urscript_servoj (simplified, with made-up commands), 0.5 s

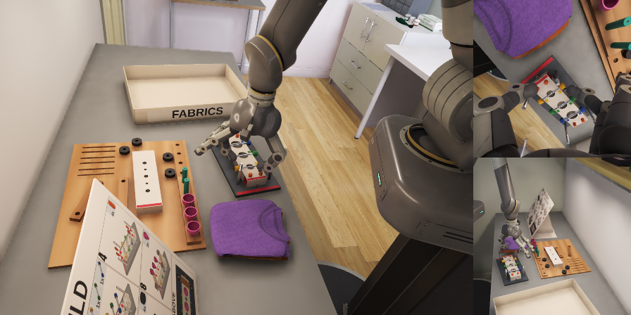R joints -14 26 -24 137 24 25 -35, 416 -48 82, 0 1 -100, 99 -14 0, 53, tips 0 -38 164, 30 118 163, 0 38 168, -30 115 164. Torso joints 773. Camera 367 574 588, 10 -77 -62, -96 -23 14
servoj([-0.2501, 0.4506, -0.4210, 2.3912, 0.4253, 0.4421, -0.6087])
rq_move(167)
set_thumb([0.000, -0.038, 0.164])
set_index([0.030, 0.118, 0.163])
set_middle([0.000, 0.038, 0.168])
set_ring([-0.030, 0.115, 0.164])
set_torso([0.773])

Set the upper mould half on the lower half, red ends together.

servoj([-0.3669, 0.4941, -0.4492, 2.1018, 0.2070, 0.7092, -0.6956])
rq_move(154)
set_thumb([0.000, -0.043, 0.167])
set_index([0.030, 0.125, 0.157])
set_middle([0.000, 0.041, 0.170])
set_ring([-0.030, 0.124, 0.157])
